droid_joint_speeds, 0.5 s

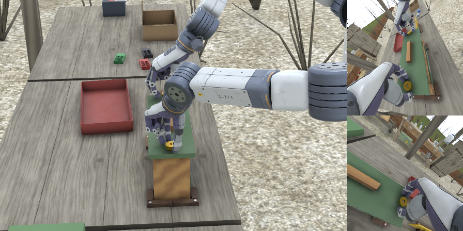R joints 118 30 -133 103 67 -49 89, 608 -143 166, -1 1 -100, 100 -6 -1, 38, tips 15 20 124, 24 73 125, 6 73 125, -10 40 66, -21 39 59. L joints 98 42 -107 84 118 -47 -34, 615 147 166, 0 1 -100, -41 91 1, 37, tips 14 -20 124, 24 -73 125, 6 -73 126, -10 -41 66, -22 -39 59. Torso joints 727. Base. Camera 679 1349 850, -5 -89 -45, -100 7 -1

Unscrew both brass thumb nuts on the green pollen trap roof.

[-0.34, -0.40, 0.41, -0.56, 0.47, -1.29, 1.31, 0.60, 0.000, 0.000, 0.000, 0.000, 0.000, 0.000, 0.000, 0.000, 0.000, 0.000, 0.000, 0.000, 0.000, 0.000, 0.000, -0.22, -0.64, 0.30, -1.16, 0.29, -1.49, -2.06, 0.61, 0.000, 0.000, 0.000, 0.000, 0.000, 0.000, 0.000, 0.000, 0.000, 0.000, 0.000, 0.000, 0.000, 0.000, 0.000, -0.002, 0.000, 0.000, 0.000]
